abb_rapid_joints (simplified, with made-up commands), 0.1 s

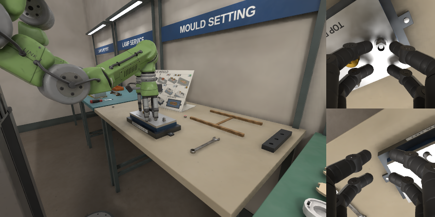R joints -13 -40 74 78 122 145 71, 385 -128 108, 0 -1 -100, 44 90 -1, 22, tips 18 -19 147, 18 19 147, -18 19 147, -18 -19 147. L joints -12 -12 57 62 129 136 22, 486 111 74, 0 0 -100, 49 87 0, 21, tips 19 18 146, 18 -18 146, -18 -17 146, -18 17 147. Torso joints 765. Base. Camera 62 -655 325, 57 77 -29, 80 -60 -3
T_ROB_R: MoveAbsJ [-13.1,-40.1,73.8,77.5,121.7,145.3,71.1], v10, fine, tool0;
T_ROB_R: g_MoveTo 22.3;
T_ROB_R: Set_thumb [18.1,-19.2,146.7];
T_ROB_R: Set_index [18.4,19.1,146.9];
T_ROB_R: Set_middle [-18.4,18.8,146.8];
T_ROB_R: Set_ring [-18.4,-19.2,146.6];
T_ROB_L: MoveAbsJ [-12.2,-11.6,56.6,61.6,129.2,135.5,21.9], v10, fine, tool0;
T_ROB_L: g_MoveTo 20.6;
T_ROB_L: Set_thumb [18.6,18.2,146.1];
T_ROB_L: Set_index [18.4,-18.4,146.3];
T_ROB_L: Set_middle [-18.4,-17.5,146.2];
T_ROB_L: Set_ring [-18.4,17.5,146.6];
Set_torso [765.0];
Set_base [0.0,0.0,0.0];

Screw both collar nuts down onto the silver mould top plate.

T_ROB_R: MoveAbsJ [-13.5,-41.6,77.2,74.4,124.3,142.2,51.4], v150, fine, tool0;
T_ROB_R: g_MoveTo 22.4;
T_ROB_R: Set_thumb [18.1,-19.1,146.8];
T_ROB_R: Set_index [18.4,19.7,146.9];
T_ROB_R: Set_middle [-18.4,18.6,146.5];
T_ROB_R: Set_ring [-18.4,-18.8,146.4];
T_ROB_L: MoveAbsJ [-12.2,-11.7,56.7,61.7,129.2,135.6,21.9], v10, fine, tool0;
T_ROB_L: g_MoveTo 20.9;
T_ROB_L: Set_thumb [18.6,18.5,145.9];
T_ROB_L: Set_index [18.4,-18.2,146.2];
T_ROB_L: Set_middle [-18.4,-17.9,146.3];
T_ROB_L: Set_ring [-18.4,18.0,146.6];
Set_base [0.1,-0.1,0.0];
